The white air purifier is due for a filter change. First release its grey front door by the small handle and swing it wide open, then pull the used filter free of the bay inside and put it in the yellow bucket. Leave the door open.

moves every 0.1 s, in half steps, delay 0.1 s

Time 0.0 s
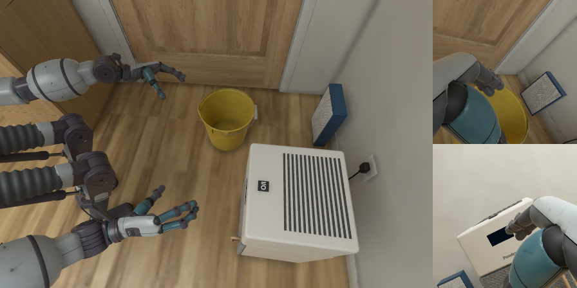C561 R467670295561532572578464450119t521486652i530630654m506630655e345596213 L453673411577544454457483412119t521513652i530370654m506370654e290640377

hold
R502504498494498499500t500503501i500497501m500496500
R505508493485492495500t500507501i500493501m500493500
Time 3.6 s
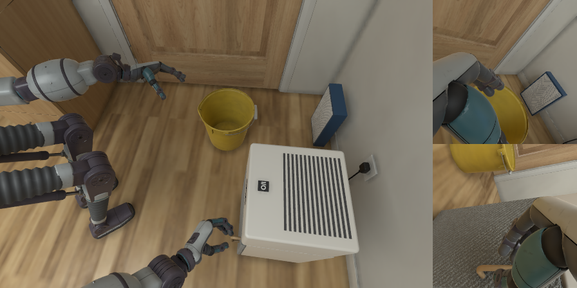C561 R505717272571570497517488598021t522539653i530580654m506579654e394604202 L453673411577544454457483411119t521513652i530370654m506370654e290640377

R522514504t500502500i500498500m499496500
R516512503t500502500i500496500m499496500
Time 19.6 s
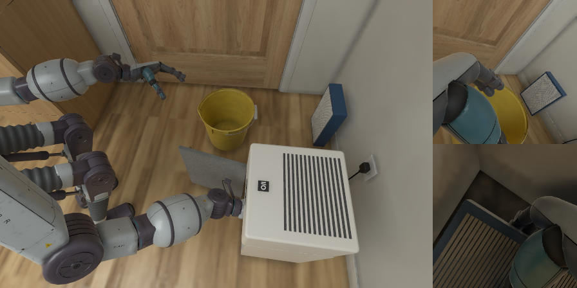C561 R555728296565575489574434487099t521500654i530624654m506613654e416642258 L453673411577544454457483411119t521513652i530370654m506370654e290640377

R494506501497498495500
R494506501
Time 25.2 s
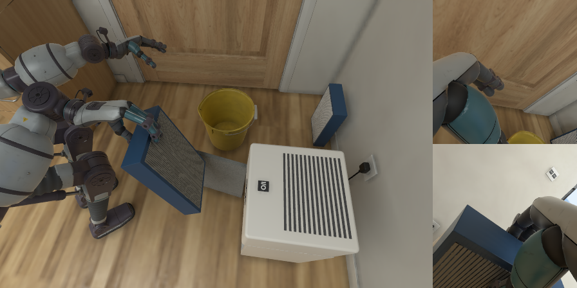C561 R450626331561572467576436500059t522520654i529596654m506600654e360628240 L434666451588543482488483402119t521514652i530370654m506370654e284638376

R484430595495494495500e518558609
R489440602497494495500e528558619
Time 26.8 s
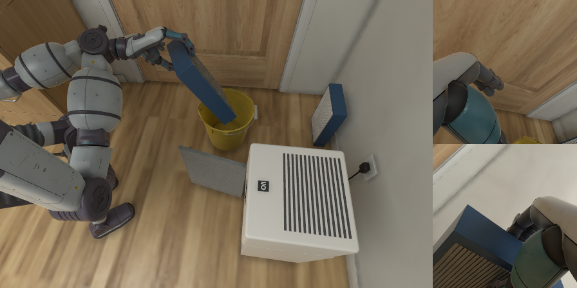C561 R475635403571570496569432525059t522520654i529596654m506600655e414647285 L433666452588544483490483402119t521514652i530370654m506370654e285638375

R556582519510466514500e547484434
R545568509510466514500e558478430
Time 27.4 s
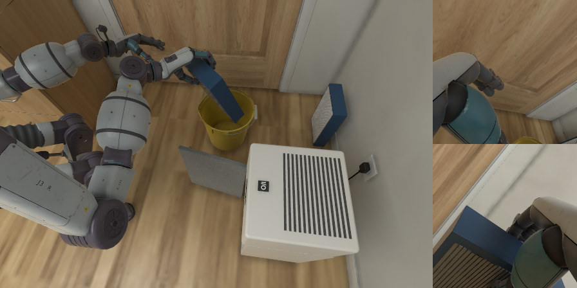C561 R486655408556579523568440542058t521520654i529596654m506600654e428642269 L433665452588544483489483402119t521514652i530370654m506370654e285638375

R505510497505488507500
hold
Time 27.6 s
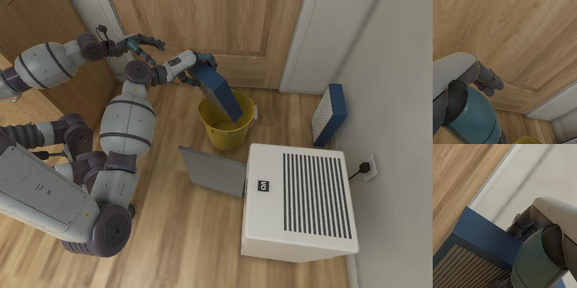C561 R487657408553581526568441544059t520520654i529596654m506600654e430641266 L433666452588544483489483402119t521514652i530370654m506370654e285638375

hold
R508510512500502498500
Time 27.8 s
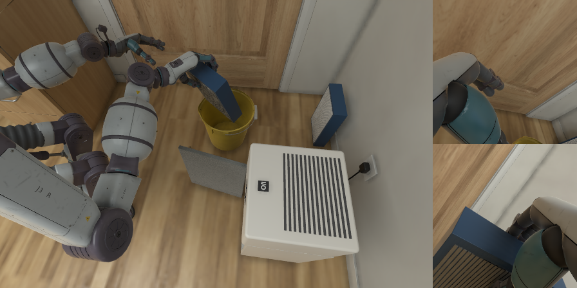C561 R487657408552581527568441544059t520520654i529596654m506601654e431640266 L433666452588544483489483402119t521514652i530370654m506370654e285638375

R518526524498506500500
R525540531496506501500t502527495
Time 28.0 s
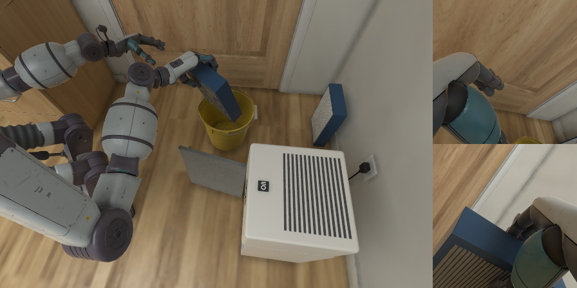C561 R489659410553581526568441544058t520520654i529596654m506601654e430641269 L433665452588544483490483402119t521514652i530370654m506370654e285638375

R527548530493504505500e510506543
R531556528492502511500e521502541
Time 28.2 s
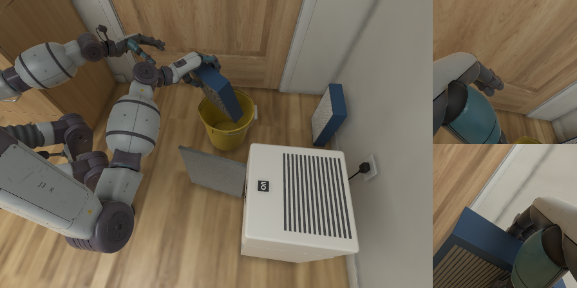C561 R491664413552582523570444544059t521520654i529596654m506600654e431642273 L433666452588544483490483402119t521514652i530370654m506370654e285638375

R537564529489500514500e524500543
R539574532487500516500e526500548
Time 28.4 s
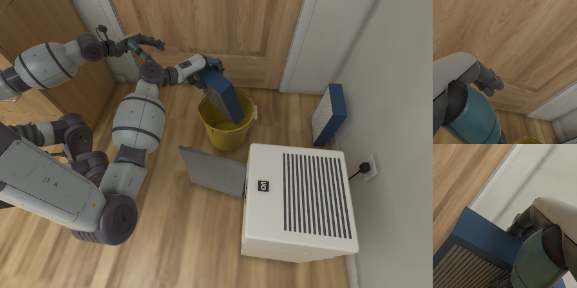C561 R494669416549585520572448545059t521520654i529596654m506600654e433642278 L433665452588544483490483402119t521514652i530370654m506370654e285638375

R540578534487500516500e527498554
R540578534487500516500e528496556
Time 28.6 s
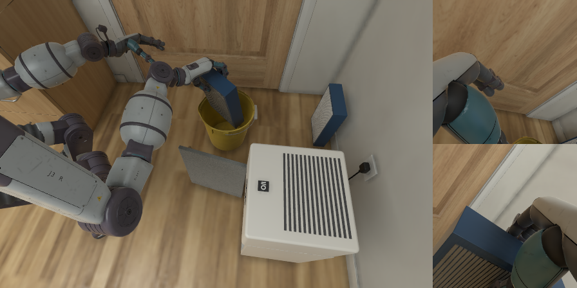C561 R499680420543589515576456548058t521520654i529596654m506600654e436642284 L433666452588544483490483402119t521514652i530370654m506370654e285638375

R541578532487500516500
R537572529489500514500
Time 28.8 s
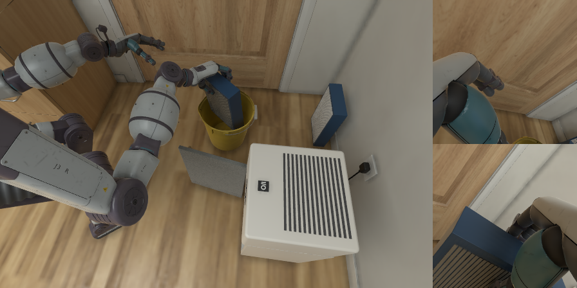C561 R503688423538592510578462550058t521520654i529596654m506600654e438642290 L433666452588544483490483402119t521514652i530370654m506370654e285638375

R532566526492500513500
R523560519494500509500
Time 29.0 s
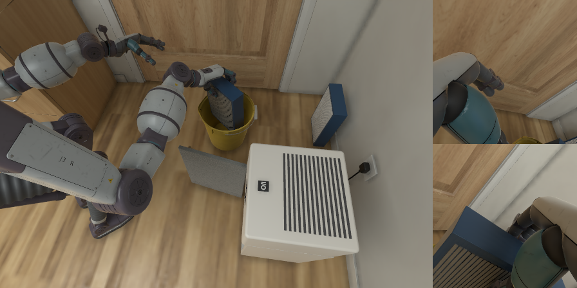C561 R506695426534594507580468551058t521520654i529596654m506600654e440641295 L433666452588544483490483402119t521514652i530370654m506370654e285638375

R512556510497498507500e511496527
R506550503e505498515
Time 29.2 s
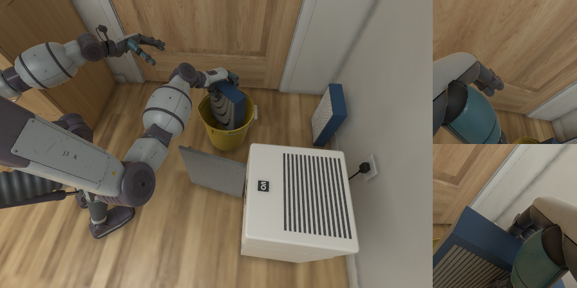C561 R508700427532595505580470552058t521520654i529596654m506600654e441641298 L433666452588544483490483402119t521514652i530370654m506370654e285638375

R502542500500500500500e498500510
R498536500
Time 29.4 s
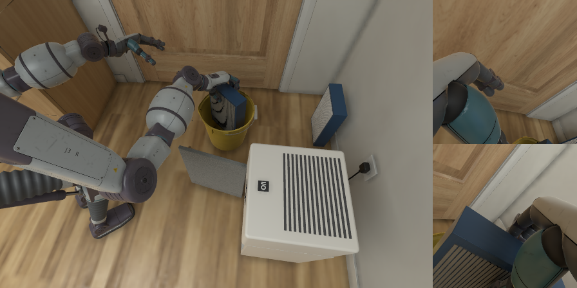C561 R508706427531595505580471552058t521520654i529596654m506600654e440641299 L433666452588544483490483402119t521514652i530370654m506370654e285638375

R498526500
R498514500
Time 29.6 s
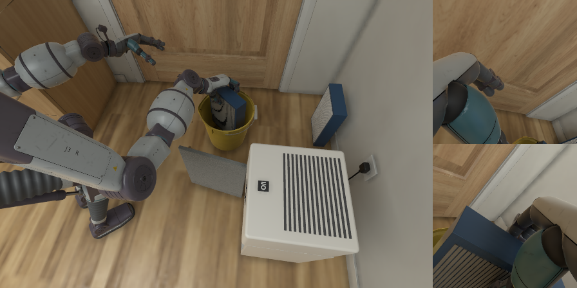C561 R508709427531595505580471552058t521520654i529596654m506600654e440641300 L433666452588544483490483402119t521514652i530370654m506370654e285638375

hold
R500498500
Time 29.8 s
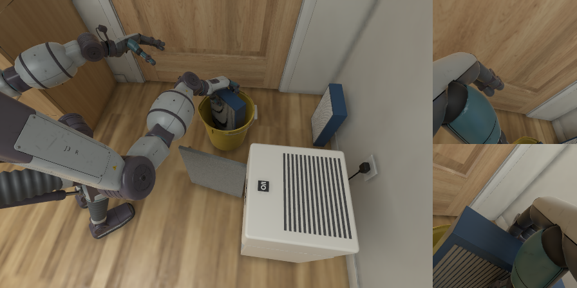C561 R508710427531595505581471552058t521520654i529596654m506600654e439641300 L433666452588544483490483402119t521514652i530370654m506370654e285638375

hold
hold
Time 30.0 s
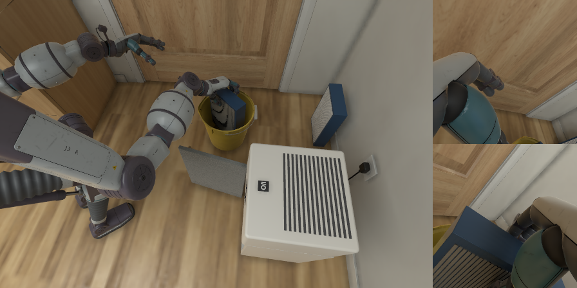C561 R508710427531595505580471552058t521520654i529596654m506600654e439641300 L433666452588544483489483402119t521514652i530370654m506370654e285638375

R500500500
R500504500
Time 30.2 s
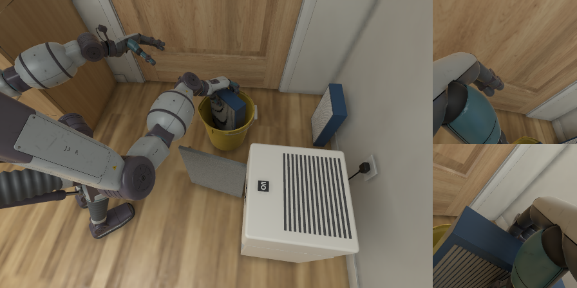C561 R508710427531595505580471552058t521520654i529596654m506600654e439641300 L433666452588544483489483402119t521514652i530370654m506370654e285638375

R500508500
R500510500
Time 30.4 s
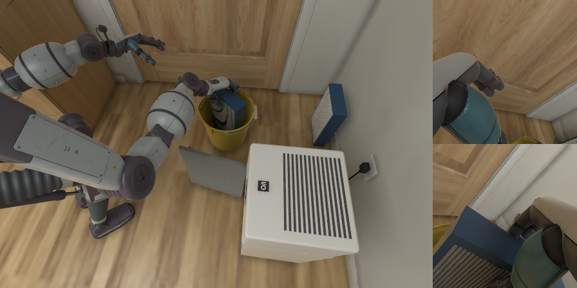C561 R508711427531595505580471552058t521520654i529596654m506600654e439641301 L433666452588544483489483402119t521514652i530370654m506370654e285638375

R500510500
R498510500
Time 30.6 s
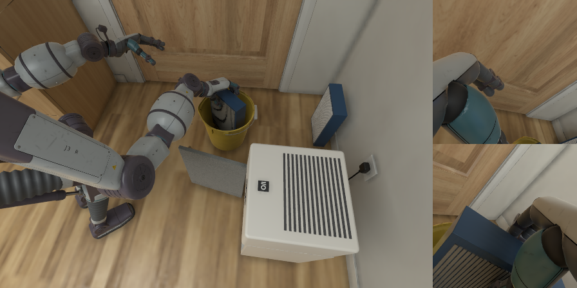C561 R508713427531595505580471552058t521520654i529596654m506600654e439641301 L433666452588544483490483402119t521514652i530370654m506370654e285638375

R498508500
R498510500
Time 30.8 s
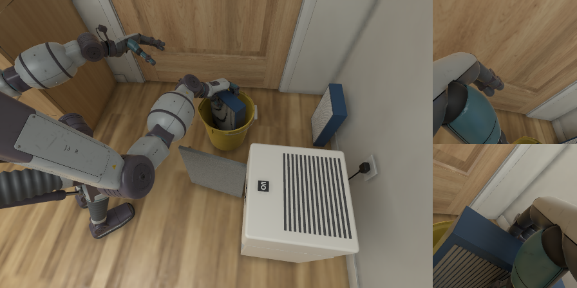C561 R508714427531595505580471552058t521520654i529596654m506600654e439642301 L433666452588544483490483402119t521514652i530370654m506370654e285638375

R500510500t502526495
R500510500
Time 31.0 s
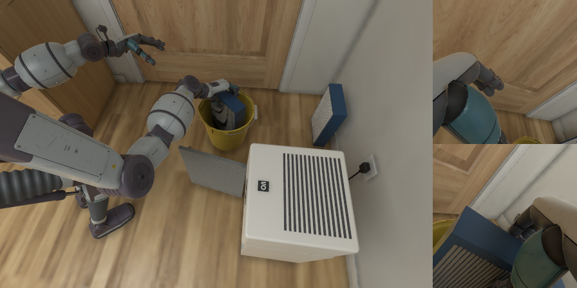C561 R508715427531595505581471552058t521520654i529596654m506600654e438642302 L433666452588544483490483402119t521514652i530370654m506370654e285638375

R500508500
R500498500
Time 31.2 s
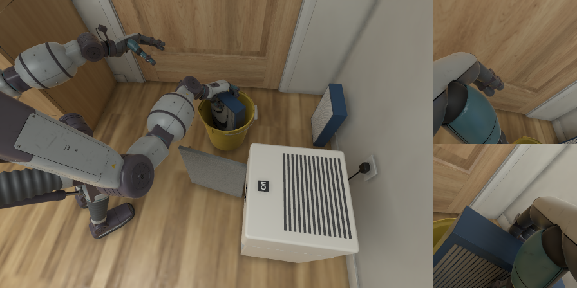C561 R508716427531595505580471552058t521520654i529596654m506600654e438642302 L433665452588544483489483402119t521514652i530370654m506370654e285638375

hold
hold
